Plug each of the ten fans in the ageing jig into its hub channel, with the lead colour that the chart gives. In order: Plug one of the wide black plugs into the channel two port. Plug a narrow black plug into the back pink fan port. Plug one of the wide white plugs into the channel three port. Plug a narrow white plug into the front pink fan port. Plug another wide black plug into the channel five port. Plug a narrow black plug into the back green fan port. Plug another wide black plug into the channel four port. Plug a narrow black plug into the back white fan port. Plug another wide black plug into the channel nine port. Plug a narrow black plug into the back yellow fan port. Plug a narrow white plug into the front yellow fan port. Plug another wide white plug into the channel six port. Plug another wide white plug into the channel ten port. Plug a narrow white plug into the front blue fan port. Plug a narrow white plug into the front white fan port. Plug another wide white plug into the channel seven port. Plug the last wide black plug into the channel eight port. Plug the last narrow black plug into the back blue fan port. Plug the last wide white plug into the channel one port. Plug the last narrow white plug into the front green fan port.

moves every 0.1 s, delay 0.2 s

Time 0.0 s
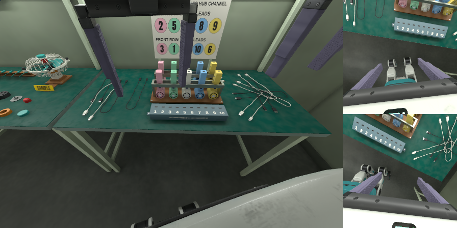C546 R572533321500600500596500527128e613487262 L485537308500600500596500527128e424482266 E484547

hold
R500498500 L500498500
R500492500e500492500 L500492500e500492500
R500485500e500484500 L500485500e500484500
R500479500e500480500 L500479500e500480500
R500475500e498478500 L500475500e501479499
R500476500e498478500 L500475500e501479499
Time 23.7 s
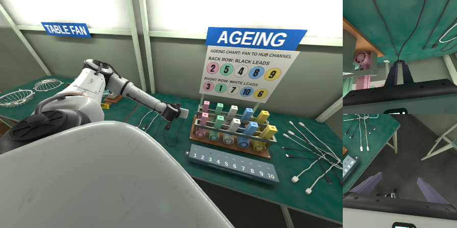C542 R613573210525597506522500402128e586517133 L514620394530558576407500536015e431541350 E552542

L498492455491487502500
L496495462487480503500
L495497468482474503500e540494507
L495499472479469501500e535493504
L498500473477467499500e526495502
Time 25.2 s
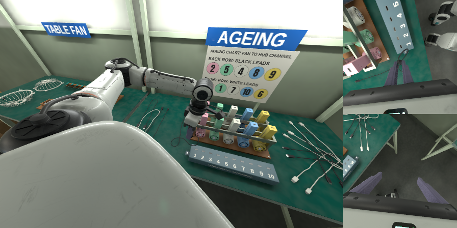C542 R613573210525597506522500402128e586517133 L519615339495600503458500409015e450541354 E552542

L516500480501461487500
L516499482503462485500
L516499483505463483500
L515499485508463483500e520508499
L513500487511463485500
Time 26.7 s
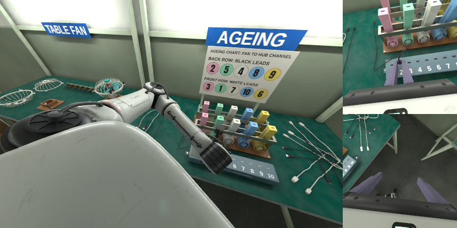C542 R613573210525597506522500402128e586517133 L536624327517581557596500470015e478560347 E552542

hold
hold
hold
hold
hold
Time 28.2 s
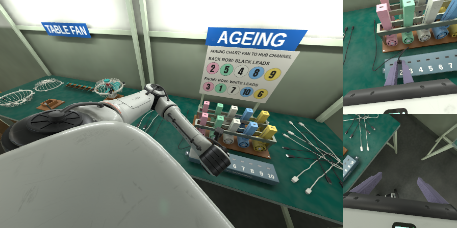C542 R613573210525597506522500402128e586517133 L536626327517580557596501470015e478562347 E552542

L499514500
hold
hold
L499507500
L499504500
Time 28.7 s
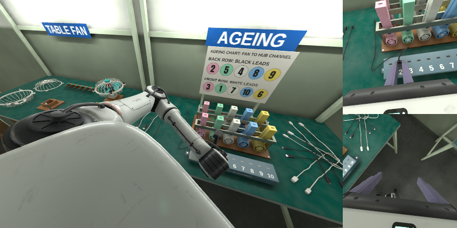C542 R613573210526597506522500402128e586517133 L536629327518579558596500471015e479563347 E552542

L499501500
L499498500
hold
hold
hold
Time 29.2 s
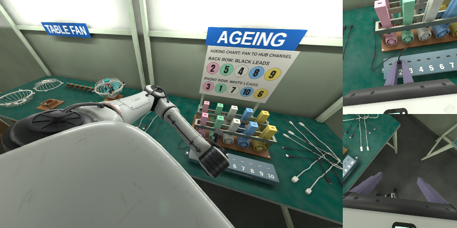C542 R613573210525597506522500402128e586517132 L536628327517581557595500470015e478563347 E552542

L499498499
hold
hold
hold
hold
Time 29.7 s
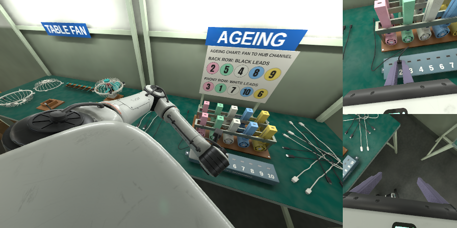C542 R613573210525597506522500402128e586517132 L536628327517581556595500470015e477563347 E552542

hold
hold
hold
hold
hold
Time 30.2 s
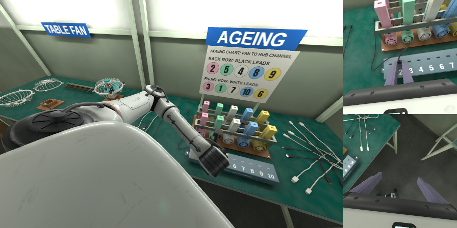C542 R613573210525597506522500402128e586517132 L536628327517581556595500470015e477563347 E552542

hold
hold
hold
hold
hold
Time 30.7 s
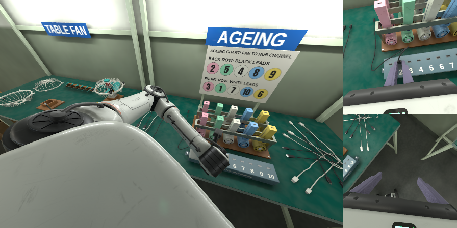C542 R613573210525597506522500402128e586517132 L536628327518581556595500470015e477563347 E552542

hold
hold
hold
hold
hold
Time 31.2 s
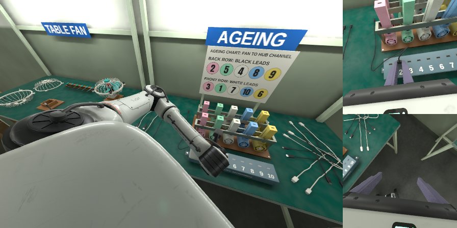C542 R613573210525597506522500402128e586517132 L536628327518581556595500470015e477563347 E552542

hold
hold
hold
hold
hold
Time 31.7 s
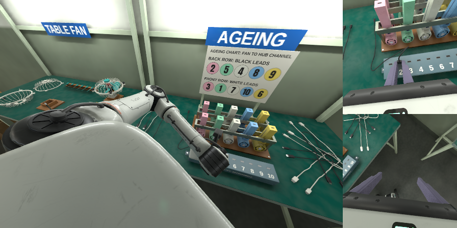C542 R613573210525597506522500402128e586517132 L536628327518581556595500470015e477563347 E552542

hold
hold
hold
hold
L499498499500499500513
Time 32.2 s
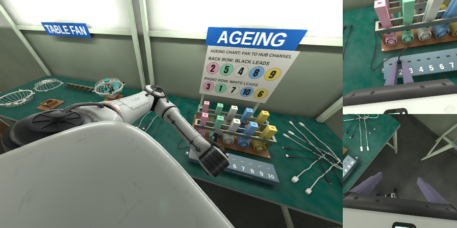C542 R613573210525597506522500402128e586517132 L536628327517581556595500470015e477563347 E552542

hold
hold
hold
hold
hold
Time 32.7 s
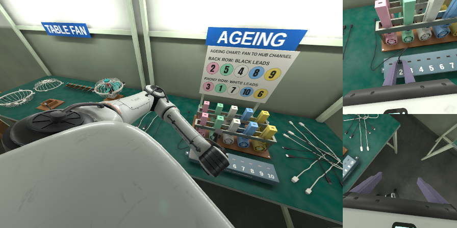C542 R613573210525597506522500402128e586517133 L536628327517581556596500471028e478563347 E552542

L500498500
L499494497e503496501
L498488492500501500500e505494501
L497479488499504501500e506486503
L496472487497508502500e502475507
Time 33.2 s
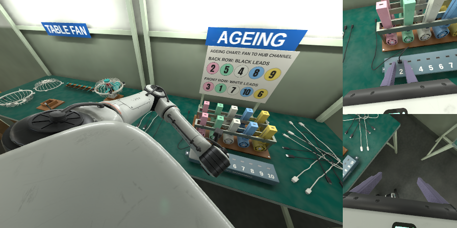C542 R613573210525597506522500402128e586517133 L536626326517581557596500471028e478562347 E552542

L495470490494515503500e485469513
L492473495490523505500
L488480504488531508500
L484486513488536511500
L482490518489537512500
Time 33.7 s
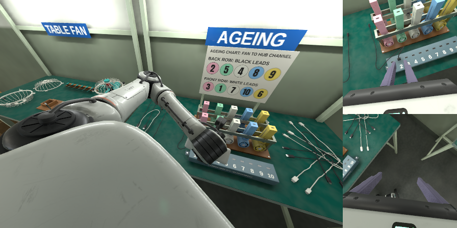C542 R613573210525597506522500402128e586517133 L533612321525586544586501449028e471549352 E552542

L481491520491536512500
L478492522493537514500
L475493524495538516500
L475494527497539516500
L477495529500540514500
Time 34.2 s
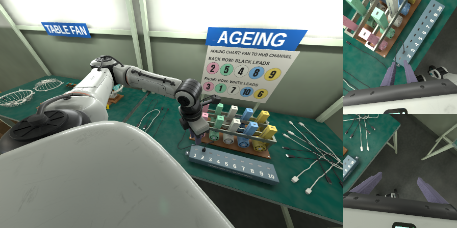C542 R613573210525597506522500402128e586517133 L522606330521597508533501406028e438539353 E552542

L481499531502541512500
L486504534503542509500
L492510536504543507500
L496515537505543506500
L498516537508541507500
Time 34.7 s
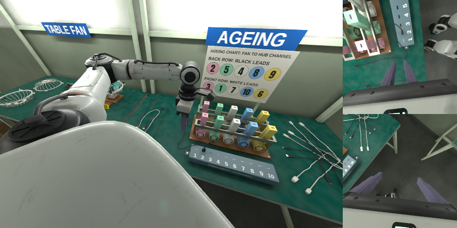C542 R613573210525597506522500402128e586517133 L511605347499600500458500409028e437538352 E552542

L499515538512539508500e508501502
L500514538517538508500e505500501
L502513537520537506500e499500500
L504512536522536503500e489503497
L505511536522535501500
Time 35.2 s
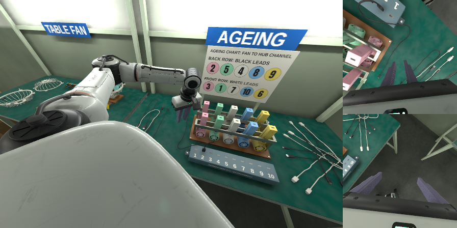C542 R613573210525597506522500402128e586517133 L510613368491597522406500465028e441539353 E552542

L505511535522535498500
L508511534522535495500
L509510532520535492500
L509509531518534490500
L508509528515529489500
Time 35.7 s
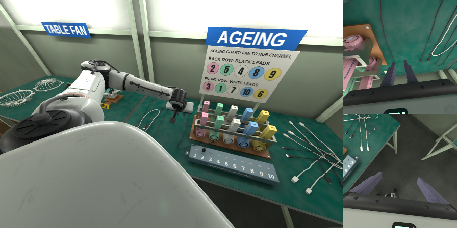C542 R613573210525597506522500402128e586517133 L513620388518580558405499531028e429541350 E552542

L506509523511523491500
L503508516506515494500
L501505510503508496500
L501502505
hold
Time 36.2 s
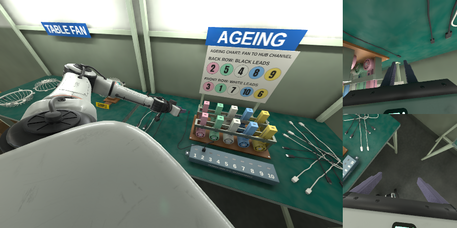C542 R613573210525597506522500402128e586517132 L516625402557559557430499572028e418543345 E552542

hold
hold
L505503504
L512506509
L522510515500499500500
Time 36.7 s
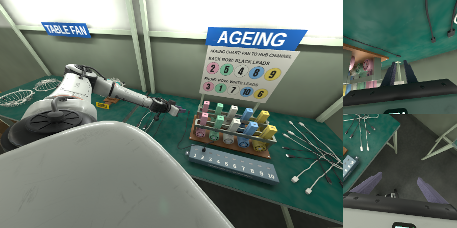C542 R613573210525597506522500402128e586517133 L516626404560558556432500573028e418543345 E552542

L527514520500498500500
L524516518
L518517514500499500500
L510516509
L504513504
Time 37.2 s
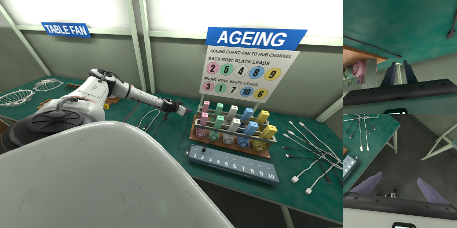C542 R613573210525597506522500402128e586517133 L528633413559558557431500572028e431549350 E552542

L501509501
L500506500
hold
hold
L500500500500500500472
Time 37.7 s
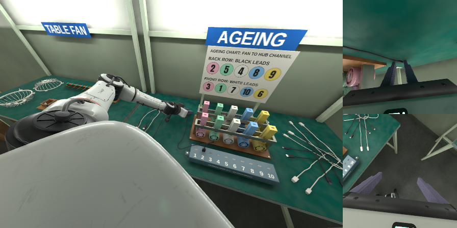C542 R613573210525597506522500402128e586517133 L530638415559558557430500572028e437553351 E552542

hold
hold
hold
hold
hold
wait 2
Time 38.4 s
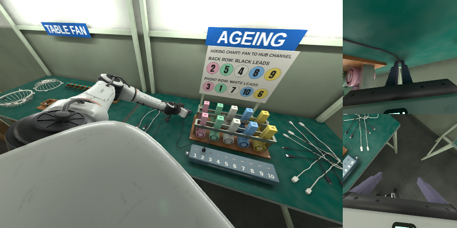C542 R613573210525597506522500402128e586517133 L530638414559558557430500572012e437553351 E552542

L500495500
L500489500
L500479498
L500469494
L500460487499499501500
L500456482499496501500
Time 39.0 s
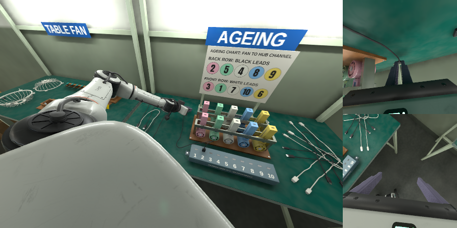C542 R613573210525597506522500402128e586517132 L530631414559557557430500572012e435550351 E552542

L498460479497490503500e491481499
L496466479493482505500e504483503
L494473482489473507500
L492480485487467508500
L492483486485463506500
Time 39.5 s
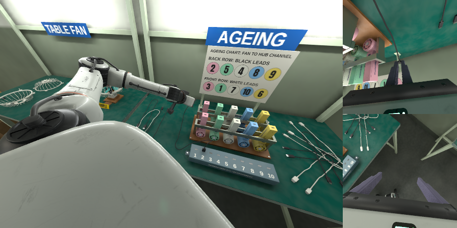C542 R613572210525597506522500402128e586517133 L529609404543565563417501555012e430539350 E552542

L492484485484461504500
L493483483483460502500
L495483482483460499500
L497483481483461496500e533489499
L498483481484461494500
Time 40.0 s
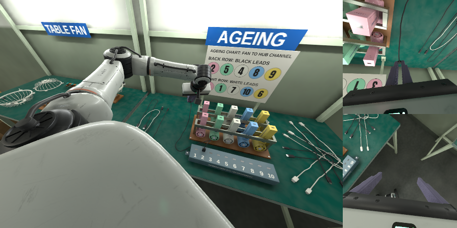C542 R613572210525597506522500402128e586517133 L524600395494585552401501487012e452533354 E552542

L499482481485461492500
L500483481487461490500
L501482482489462488500
L503482484490462486500
L507484486493462485500e484497501
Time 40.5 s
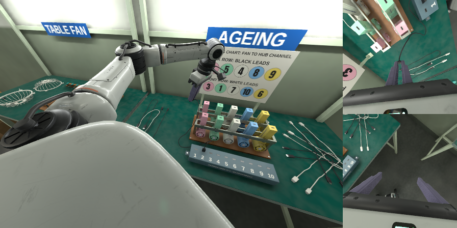C542 R613573210525597506522500402128e586517133 L524590384483597515437501423012e463529354 E552542

L511487488495462484500e480499501
L517491492497461483500e478501500
L521495496500461483500
L524497498503462483500
L526498500505462483500
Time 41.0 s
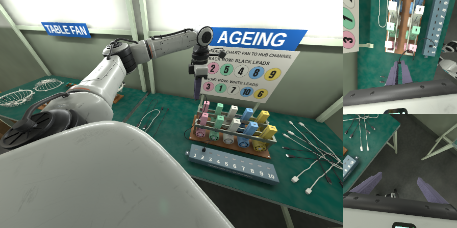C542 R613573210525597506522500402128e586517133 L530583378510600501506501400012e454529354 E552542

L525499502507461484500
L524500504509461486500
L520502507511462488500e512500501
L515506510512464489500e518500501
L509511513511470492500e522501500
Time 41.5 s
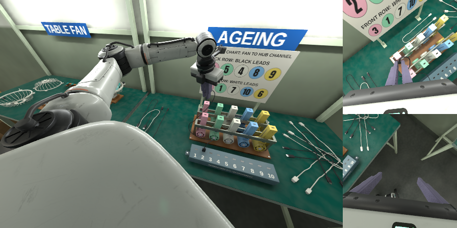C542 R613573210525597506522500402128e586517133 L543582379527591530572501431012e450531354 E552542

L505515514509477495500
L503514512506485497500
L501514508503492498500
L500511504
L500507501
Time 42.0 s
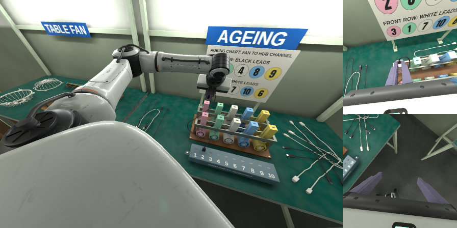C542 R613572210525597506522500402128e586517133 L547588386518581556595500469012e460532354 E552542

hold
hold
L500500500
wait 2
L501502500
L502505501
L501507501
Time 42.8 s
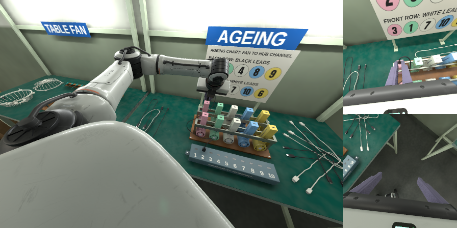C542 R613572210525597506522500402128e586517133 L547591386517581556596500470012e461533354 E552542

L500508500
L499509500
L499512500
L499515500499500501500
L499518500
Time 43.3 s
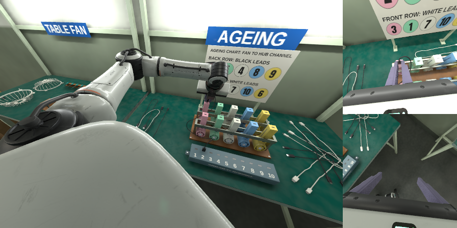C542 R613572210525597506522500402128e586517133 L548593387518580557596500470012e461534355 E552542

hold
hold
L500507499
L500503499
L500500499
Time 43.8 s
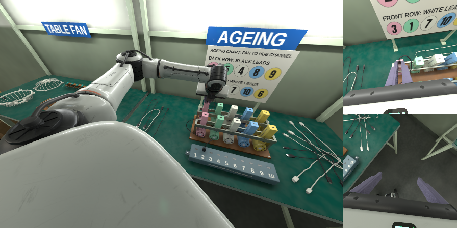C542 R613572210525597506522500402128e586517133 L548595387518579558596500471012e462535355 E552542

L500497499
hold
hold
L500497499500500500517
hold
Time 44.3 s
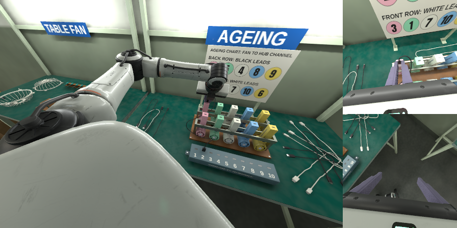C542 R613572210525597506522500402128e586517132 L548595387517581556596500471011e461535354 E552542

hold
hold
hold
hold
L500500500
L499496497
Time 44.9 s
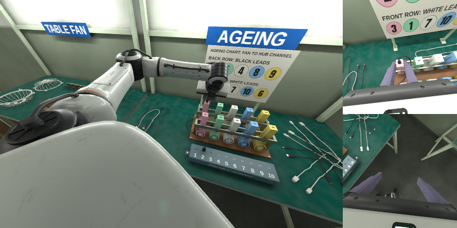C542 R613572210525597506522500402128e586517133 L548594387517581556596500471028e461535354 E552542

L498490493
L496481487
L494473482498500501500e496487500
L488470482495500502500e494483499
L480471485492500503500
